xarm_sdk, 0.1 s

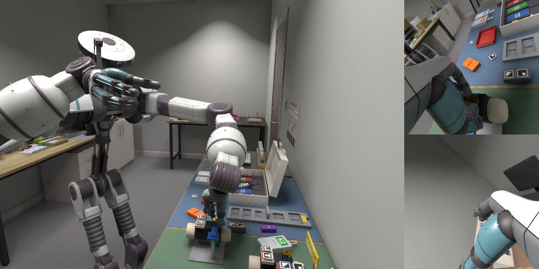R 669 -310 594, 87 46 -18, 44 -89 -13, 119, tips 21 -14 152, 30 130 154, 6 130 155. L 670 -6 102, 0 0 -100, 86 -51 0, 9, tips 28 -36 133, 26 -77 136, 9 -56 78. Base. Camera 1140 -712 626, -58 78 -22, 80 60 0
right.set_servo_cartesian([668.9, -310.4, 594.0, -144.1, -77.5, -8.8])
right.set_gripper_position(850)
right.move_thumb(21.3, -13.6, 151.9)
right.move_index(29.9, 129.6, 153.6)
right.move_middle(5.8, 130.2, 154.5)
left.set_servo_cartesian([670.5, -6.3, 101.9, 179.9, 0.0, 59.3])
left.set_gripper_position(68)
left.move_thumb(27.8, -36.3, 133.0)
left.move_index(26.4, -76.6, 135.8)
left.move_middle(9.0, -55.8, 78.2)
base.move(0.0, 0.0, 0.0)

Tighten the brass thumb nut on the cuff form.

right.set_servo_cartesian([669.3, -310.1, 593.7, -144.1, -77.5, -8.8])
right.move_thumb(21.2, -13.5, 151.9)
left.set_servo_cartesian([671.2, -6.0, 101.5, 180.0, 0.0, 58.9])
left.set_gripper_position(80)
left.move_thumb(27.3, -35.5, 132.9)
left.move_index(26.4, -77.0, 135.5)
left.move_middle(9.0, -55.8, 78.1)
base.move(-0.1, 0.1, 0.0)
